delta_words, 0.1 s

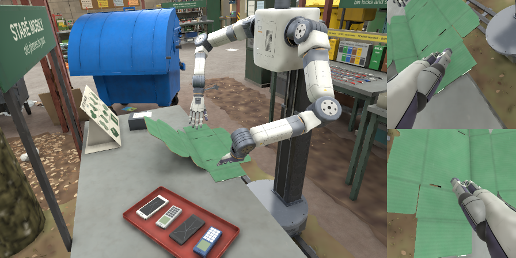R 9 632 1387, 4 97 23, -17 23 -96, 29, tips 55 104 74, 27 143 96, 4 153 102, -18 145 98, -40 121 88. L 140 652 849, 4 99 -14, 25 -15 -96, 30, tips 56 -104 74, 27 -144 97, 4 -154 102, -18 -145 97, -39 -121 88. Base. Camera 1499, -3 45 89, 100 6 0

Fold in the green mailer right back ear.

R left 29 down 8 away 45 tipaway 1 ccw 7 close 1t500499500i500500501m500501500r501500500l500502497 L left 25 down 2 away 38 tipnear 1 cw 5m500501500r500500501l499498497 B500500500
